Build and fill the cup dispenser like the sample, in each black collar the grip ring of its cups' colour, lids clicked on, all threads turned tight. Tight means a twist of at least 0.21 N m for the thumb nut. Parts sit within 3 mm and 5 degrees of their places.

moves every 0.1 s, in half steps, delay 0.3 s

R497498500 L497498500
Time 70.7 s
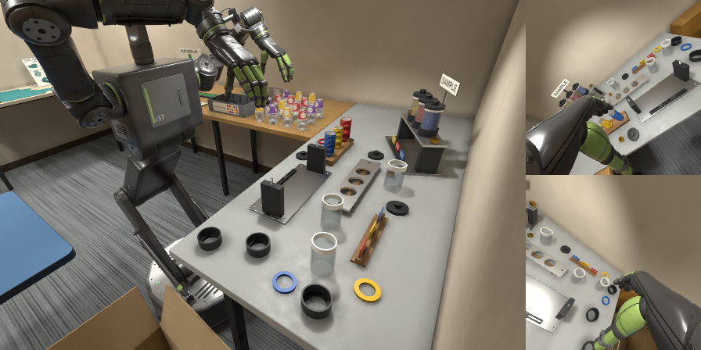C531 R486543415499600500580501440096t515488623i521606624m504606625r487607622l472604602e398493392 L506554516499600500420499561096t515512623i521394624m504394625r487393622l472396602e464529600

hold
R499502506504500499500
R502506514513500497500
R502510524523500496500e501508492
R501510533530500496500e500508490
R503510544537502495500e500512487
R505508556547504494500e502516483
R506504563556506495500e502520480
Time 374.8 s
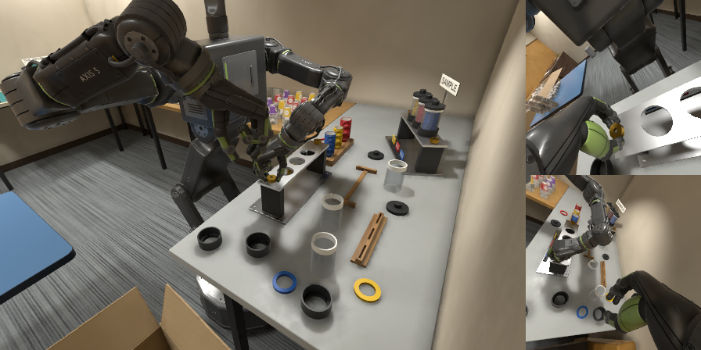C531 R488550356500600501589500546018t515530624i524563625m506563625r490540566l479539560e403525369 L499604420500600499585500448021t516472624i525435625m506436625r490457556l478458551e554552473

L497496505500538497500
hold
hold
Lt497483495i498509497
Lt499492498i499504499m500504499
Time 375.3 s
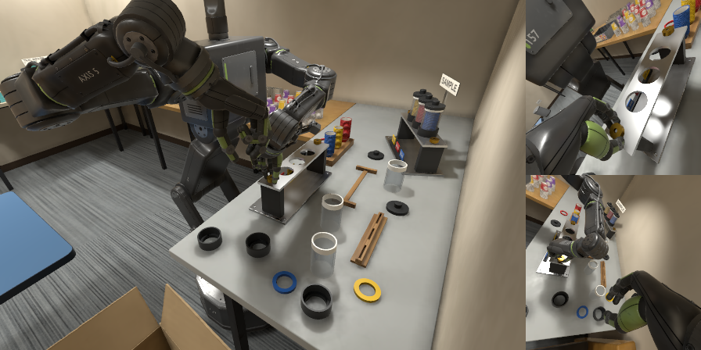C531 R488550356500600501589500546018t515530624i524563625m506563625r490540566l479539560e403526369 L499604420500600500535500406021t516472624i524435625m506436625r490457556l478458551e540548461

Lt501500500i500499500m500499500
Lt501502500i500497500m500498500
Lt500504500i500496500m500496500
Lt499507500i500492500m500491500r500502502l500501502
Lt498507500r500501504l500501503
Lt499504500r500502507l500501503
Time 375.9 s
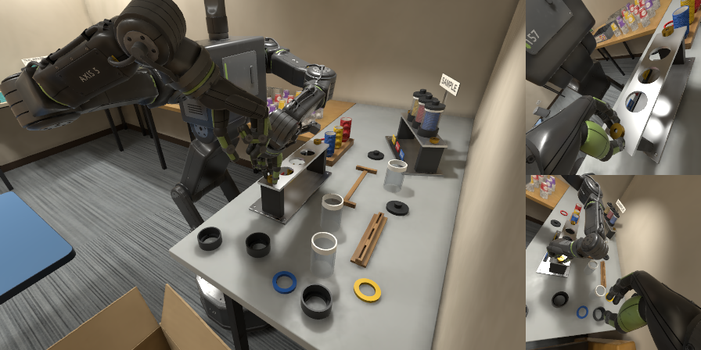C531 R488550356500600501589500546018t515530624i524563625m506563625r490540566l479539560e403526369 L499604421500600500535500406025t517474624i524434625m506435625r490457556l478458551e539548461

Lt499501500i499499500r500501506l501502505
L501498502500472500500m501500500r500500504l501501503
L501498502500430500500r500500502e541512528
L501498504500402500500r500500502l500500502
L501498504498392501500e575518562
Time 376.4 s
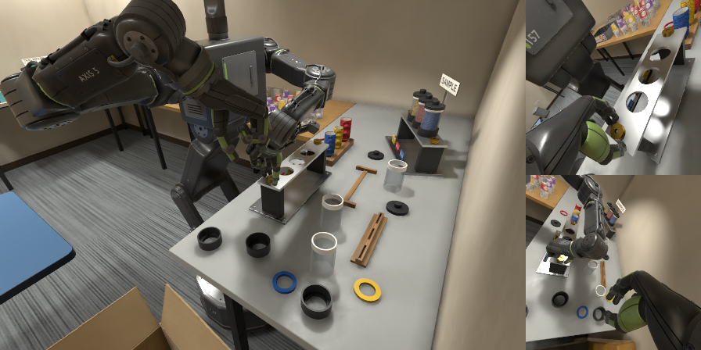C531 R488550356500600501589500546018t515530624i524563625m506563625r490540566l479539560e403526369 L499604421500600500537500407040t516481624i524426625m506426625r490459563l478460556e540549461

L503498503498390501500r500500502
L500498503500390500500r500501501l500500501e569506570
L498498501500392500500
L498496501498396501500l501500501
L500496503498404501500
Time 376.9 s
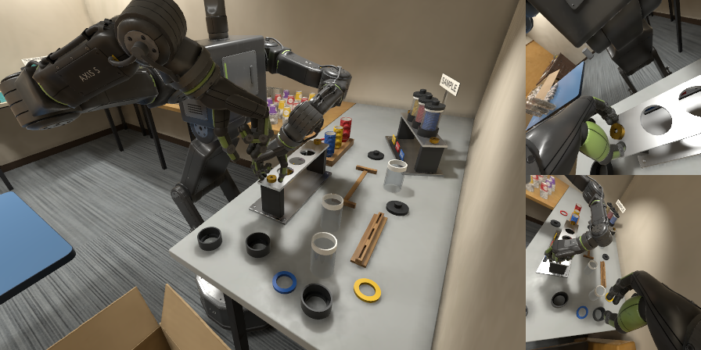C531 R488550356500600501589500546018t515530624i524563625m506563625r490540566l479539560e403525369 L499604421501600500593499464039t515481624i523426625m507426625r490459565l478460558e556552474

L500498503498414501500
L498498504498418501500l500501501e517492527
L498498504500420500500e507514518
L498500504500416500500e496544511
L500500503500408500500e480564498
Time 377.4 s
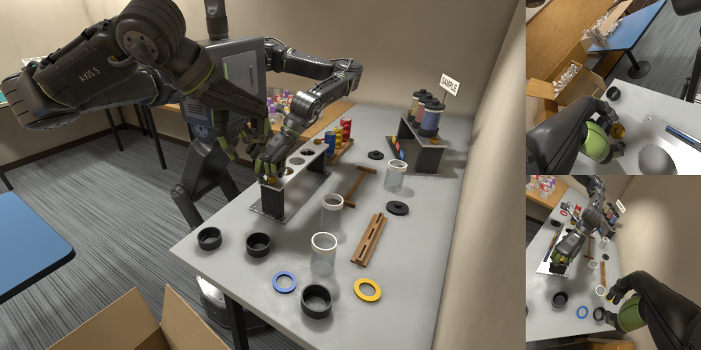C531 R488550356500600501589500546018t515530624i524563625m506563625r490540566l479539560e403526369 L499604421500600500581499559039t515481624i523426625m507426625r490460566l479460559e569549491

L500498503499400498500
L498498501499394498500
L498498501499390498500e440538438
L498498501499390498500e431526427
L500498503500396497500
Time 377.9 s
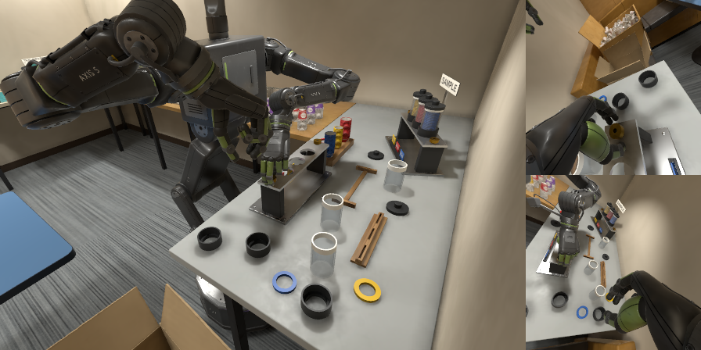C531 R488550356500600501589500546018t515530624i524563625m506563625r490540566l479539560e403525369 L499604421500600501520499598039t515481624i523426625m507426625r490460566l479461560e566560491

L501500504502408499500e430518441
L498498504502424499500e453460437
L500498503502452499500e475442451
L501496502500480497500
L501498504
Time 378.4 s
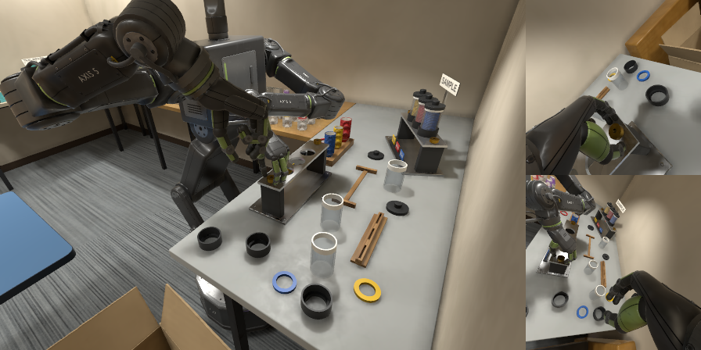C531 R488550356500600501589500546018t515530624i524563625m506563625r490540566l479539560e403526369 L498604421499600499427499568039t515481624i523426625m507426625r490460566l479461560e548565472

hold
Lt500496500i500504500m500505500
hold
Lt500496500i500504500m500505500
Lt500496500i500504500m500505500
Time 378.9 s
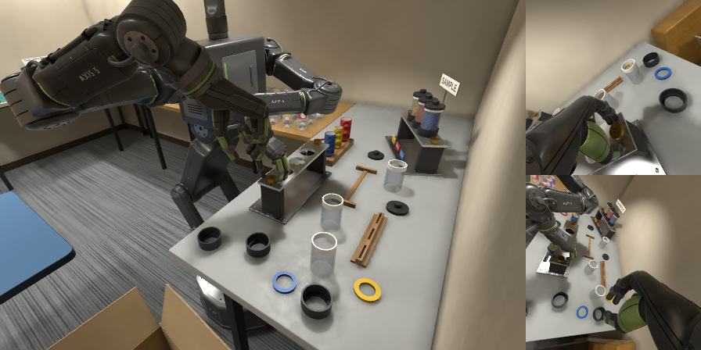C531 R488550356500600501589500546018t515530624i524563625m506563625r490540566l479539560e403525369 L499604421500600500417500556039t515481624i523426625m507426625r490460566l479461560e547561469

Li500504500m500505500
Lt500497500i500504500m500505500
Lt499497500i500505500m500500499
Lt499496500i500499500
Lt500498500i500501500m500504499
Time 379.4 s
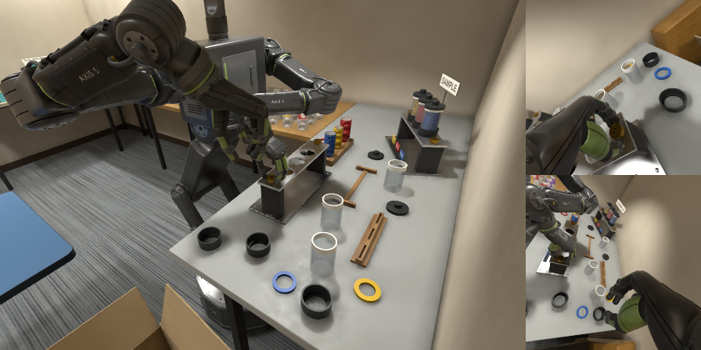C531 R488550356500600501589500546018t515530624i524563625m506563625r490540566l479539560e403525369 L499604421500600500417500556027t516475624i523432625m507433626r490460566l479461560e546561469

Lt501491497i499505498m499508498r500499498l500499498
Lt502485496i499510498m499511497r500500497l501500497
Lt501487497i499508498m499509497l501499497
L500498503500504500500t501487497m500509497r500500497l501499497
L500498503500536500500t501486496i499507498r500500497
L500498503501572502500r500500497l500500498e552490540
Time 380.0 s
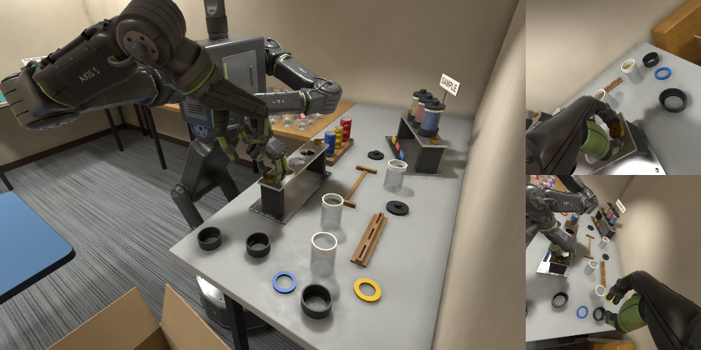C531 R488550356500600501589500546018t515530624i524563625m506563625r490540566l479539560e403526369 L499604421500600500417500556022t515472624i524435625m506435625r490460564l479461558e547561469

L500498503501596502500t501485496r500500497l500500498e561512564
L500498503498604501500l500500498
L500498503498608501500r500499497l500499498
L500498503500608500500t501483495i499508498m500509497l500499498
L498496501500604500500m500510496l500499498
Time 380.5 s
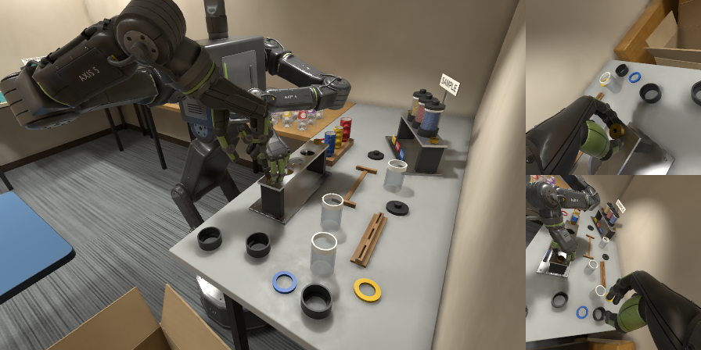C531 R488550357500600501589500546018t515530624i524563625m506563625r490540566l479539560e403525369 L499604421500600501469499595022t516472624i524435625m506435625r490460559l479460554e559560481

L498498501498594501500i498509497r499499499
L498496501500586503500t500482494l500499499
L498496501500580503500
L498496501498576501500m500509497r500499499
L500496503498576501500
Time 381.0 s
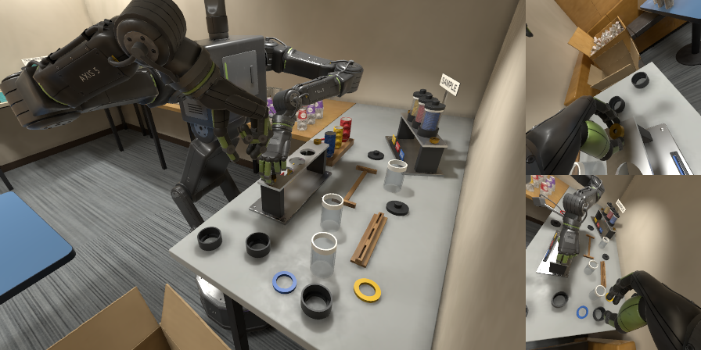C531 R488550356500600501589500546018t515530624i524563625m506563625r490540566l479539560e403526369 L499604421501600501556499583022t516472624i523435625m506436625r490459557l478458551e569549492

L500496503500584500500e474532469
L498496501500596500500
L498496501500604500500
L498496504500608500500
L498496504500612500500
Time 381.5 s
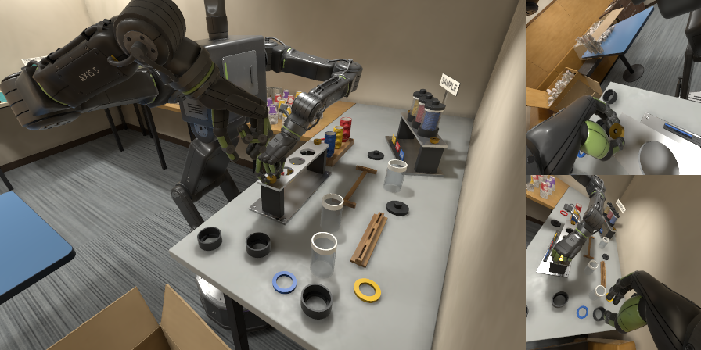C531 R488550356500600500589500546018t515530624i524563625m506563625r490540566l479539560e403526369 L499604421500600500598500520022t517472624i523435625m507436625r490458556l478458551e565552485

L498496504502610499500t498482495r500499500e422482422
L498496504500612497500
L498496504500610497500
L498496504502590499500e432480453
L498496504502546499500
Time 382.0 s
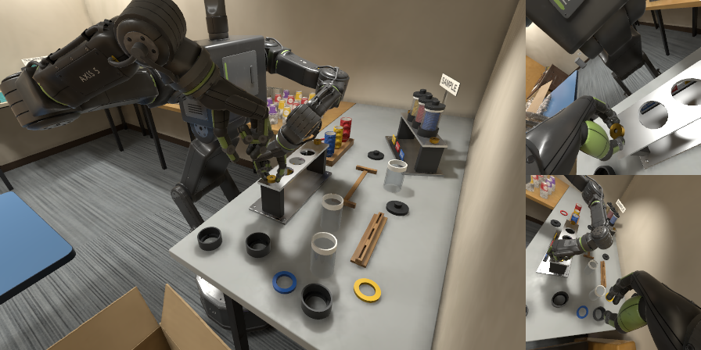C531 R488550356500600501589500546018t515530624i524563625m506563625r490540566l479539560e403526369 L499604421500600500570500428022t517472624i523435625m507436625r490457556l478458551e547551466

L498496504500514497500
Lt497482495
hold
Lt498490497i500505499m500505498
Lt500499500i500501500m500501500
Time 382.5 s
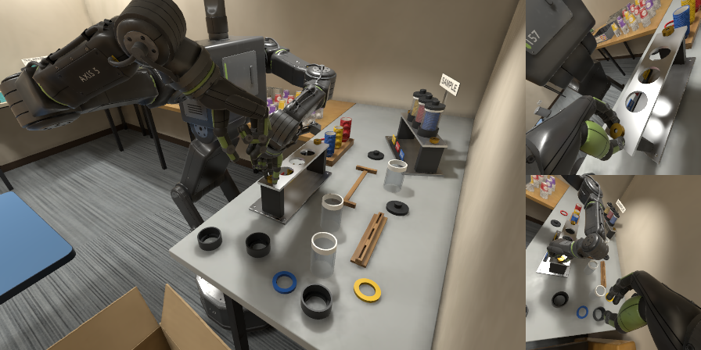C531 R488550356500600501589500546018t515530624i524563625m506563625r490540566l479539560e403526369 L499604421499600500535500406022t517472624i523435625m507436625r490457556l478458551e539548461

Lt501502500i500498500m500498500
L498496504t500504500i499496500m500496500
Lt499507500i499492500m500490500r500501502l500501501
Lt498507500i500492500m500491500l500502503
Lt498504500i500496500m500495500r500502506l501502506
Lr500501504l500501503
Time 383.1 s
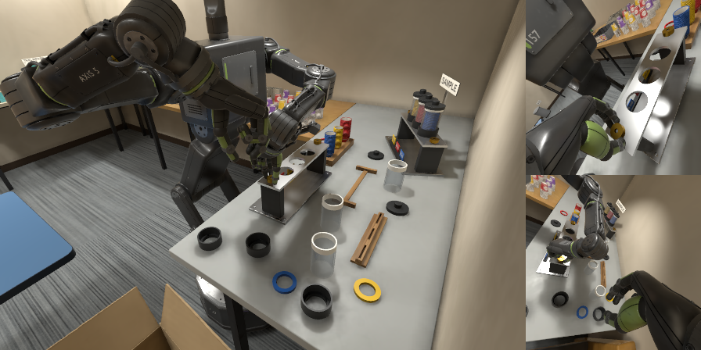C531 R488550356500600501589500546018t515530624i524563625m506563625r490540566l479539560e403526369 L499604420500600500535500406027t517475624i524432625m507434626r490457556l478458551e539548460

L501498504500480500500
L500498503500438500500r500500502l500500502
L503498503500406500500e561520545
L503498503498394501500r500500502
L503498503497392500500r500500502l500500502e575516568
